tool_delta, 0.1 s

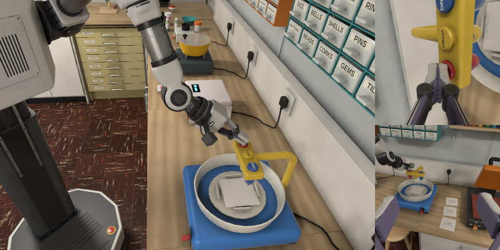R -347 238 152, 94 7 32, 33 -9 -94, 96. L 160 460 522, 82 57 -5, -57 82 3, 0. Camera 709, 2 63 78, 100 -3 0

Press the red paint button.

R500499501500500500500 L499505503500500500500
